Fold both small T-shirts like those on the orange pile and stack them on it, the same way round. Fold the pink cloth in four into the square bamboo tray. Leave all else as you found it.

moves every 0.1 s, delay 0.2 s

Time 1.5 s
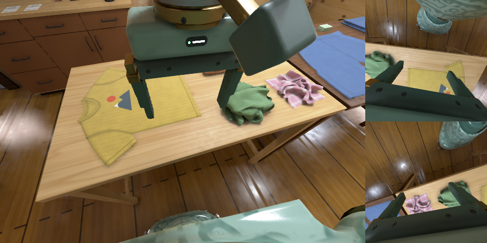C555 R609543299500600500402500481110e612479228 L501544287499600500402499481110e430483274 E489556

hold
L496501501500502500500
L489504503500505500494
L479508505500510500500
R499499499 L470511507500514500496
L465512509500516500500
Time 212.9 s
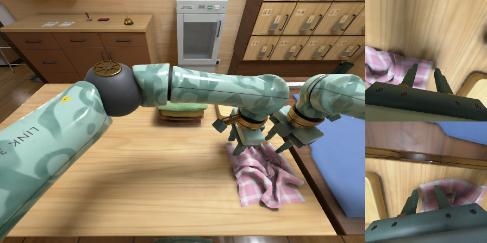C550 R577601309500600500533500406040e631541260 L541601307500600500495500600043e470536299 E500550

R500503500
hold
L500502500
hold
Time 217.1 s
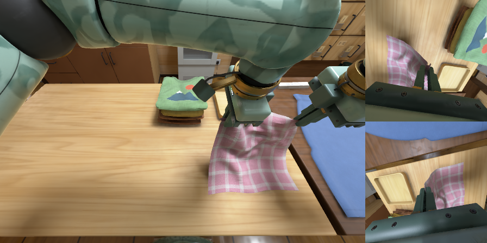C550 R575565307499598522502522402003e633530254 L527565306500598522499478598009e455508298 E500550

R495471502508500500500 L484471503507500500500
R496471502509500500500 L485470503508500501500
R495471503509500500500 L485471503509500501500
R494470504509500500500 L485470503510500500500
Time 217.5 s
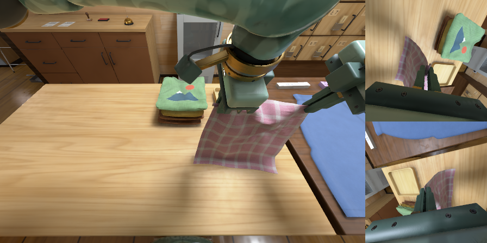C550 R573554308499595533502533405003e632526255 L520554308500595532499468595009e448499294 E500550

R493470504510500500500 L485470504510500500500
R493470505510500500500 L486469505510499500500e488485489
R493470505510500500500 L487469505510499501500
R493469506510500500500 L486470505510500501500
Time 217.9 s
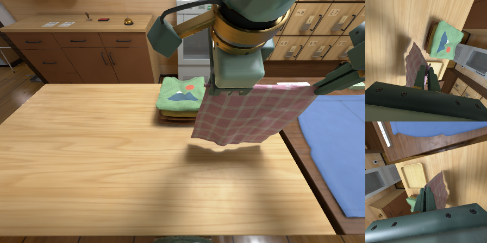C550 R571541310499589545502545411003e631522256 L514541309500589545499455589009e442491289 E500550

R492470506510500500500 L486470505510500501500
R494475505508500500500 L488475504508500500500
R497482504506501500500 L491482503506499500500
R500491502 L494491502
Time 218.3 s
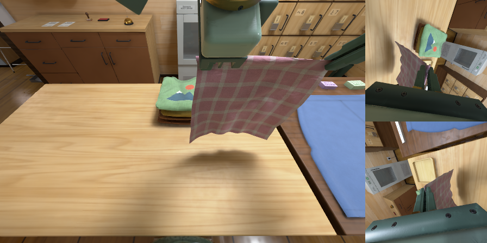C550 R567529312499582557502557418003e629517258 L509529311499582557499443582008e437485285 E500550

hold
hold
R500500500
hold
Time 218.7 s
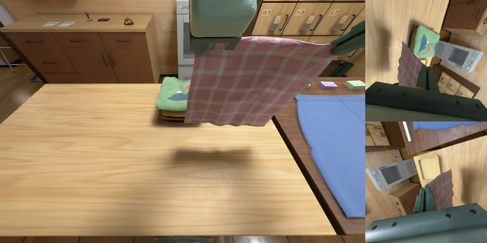C550 R566524313499579561501561421003e628515259 L506524312499579562498438579003e435483282 E500550

R500500499501500500500
R500500499
L500500499
hold
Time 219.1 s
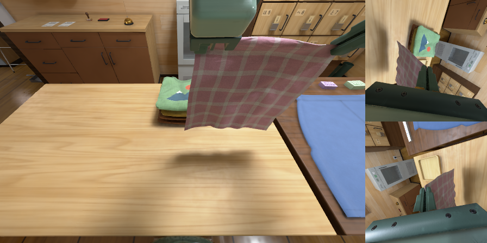C550 R566524313499579561501561421003e628515259 L506524312499579562498438579003e435483282 E500550

hold
hold
E498499
E483489
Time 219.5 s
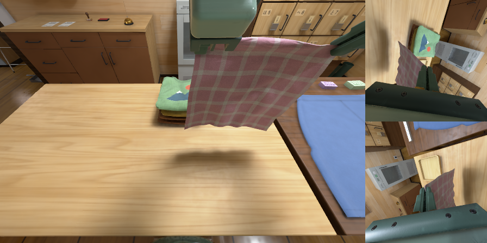C550 R566524313499579562501562421003e628515259 L506524312499579561498439579003e435483282 E500550

E459474
E439462
E437461
E455472
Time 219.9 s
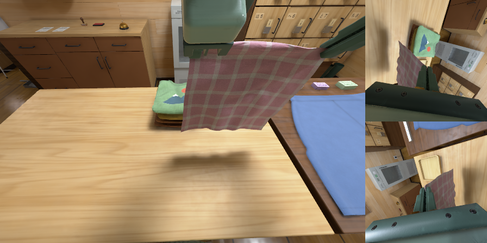C548 R562525316495579562505562421003e626516265 L502525312495579561494439579003e432483278 E497548

hold
hold
hold
hold
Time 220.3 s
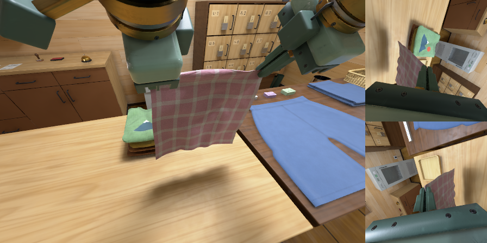C540 R542527326482579559522562424003e616518290 L485527309482579559477439576003e424486261 E485540

hold
hold
hold
hold
